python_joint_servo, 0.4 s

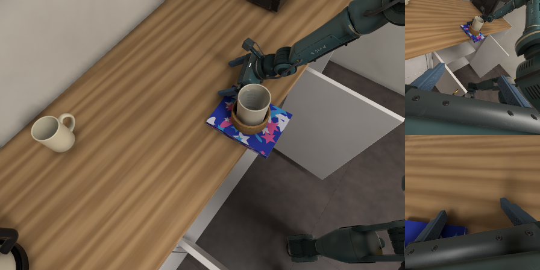R joints -12 121 -51 99 -54 -19 7, 372 -674 925, 68 -35 -65, -44 -90 1, 110. L joints 75 39 -41 92 -55 89 -27, 439 92 1197, -19 -84 -51, -97 9 21, 110. Torso joints 391. Camera 485 -162 1625, -1 -42 -91, -99 13 -5
right.servo_j([-0.218, 2.118, -0.897, 1.721, -0.939, -0.325, 0.116])
right.gripper.move(0.110)
left.servo_j([1.316, 0.685, -0.721, 1.612, -0.964, 1.549, -0.479])
left.gripper.move(0.110)
torso.move(0.391)

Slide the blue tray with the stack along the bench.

right.servo_j([-0.184, 2.129, -0.923, 1.735, -0.956, -0.320, 0.128])
